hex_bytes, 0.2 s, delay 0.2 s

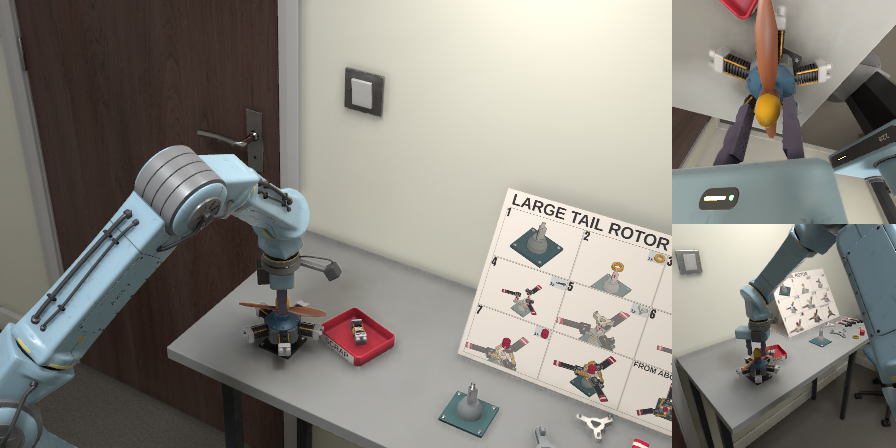R -76 986 1254, 1 100 0, 10 0 -99, 35. Camera 1092, 1 54 84, 100 -2 0

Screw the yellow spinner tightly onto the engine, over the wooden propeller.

80C7F57FD801804750825
